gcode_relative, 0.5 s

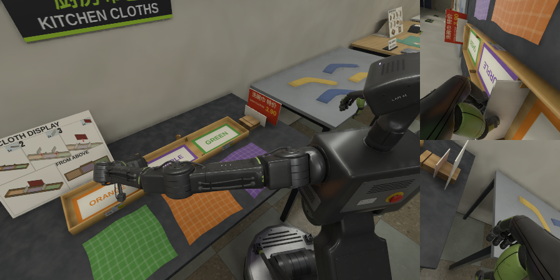R 395 -269 205, 0 1 -100, 98 19 0, 51, tips 14 14 124, 21 80 125, 4 80 125, -12 81 122, -27 83 110. L 324 728 64, 56 20 -81, -34 94 -1, 0, tips 15 -37 124, 22 -51 126, 4 -51 125, -12 -49 122, -28 -49 109. Base. Camera -306 500 764, 74 -11 -66, -16 -99 -2

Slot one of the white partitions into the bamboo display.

T2 G91 G1 X0.0 Y0.0 Z0.0 A0.0 B0.0 C0.0 S11.9
T2 M100 (thumb) 0.1 25.6 6.7
T2 M100 (index) 2.6 -21.9 5.5
T2 M100 (middle) -0.5 -11.4 1.5
T2 M100 (ring) -0.8 -14.7 2.0
T2 M100 (little) -0.6 -8.7 0.0
